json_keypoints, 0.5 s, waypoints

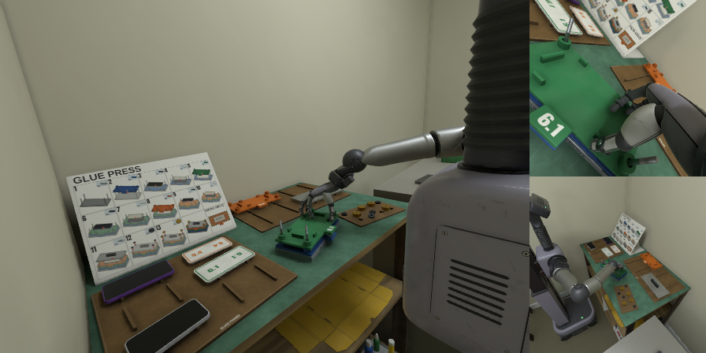R 462 -198 53, -5 20 -98, 92 39 3, 64, tips 13 0 105, 17 57 104, 3 96 103, -11 76 102. Base. Camera 11 347 366, 77 -59 -24, -63 -77 -10
{"arm": {"points": [467.4, -222.1, 171.0, 422.9, -214.8, 52.0, 500.3, -181.7, 55.0], "thumb": [13.3, -0.2, 104.5], "index": [17.5, 56.8, 104.1], "middle": [3.1, 96.3, 102.5], "ring": [-11.1, 75.6, 102.2]}, "base": [0.0, 0.0, 0.000]}

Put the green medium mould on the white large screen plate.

{"arm": {"points": [467.4, -223.3, 169.2, 415.7, -218.9, 49.9, 508.1, -179.4, 53.6], "thumb": [12.1, -14.2, 101.8], "index": [17.5, 90.7, 103.3], "middle": [3.0, 102.4, 97.6], "ring": [-10.1, 93.3, 100.4]}, "base": [0.0, 0.1, 0.000]}
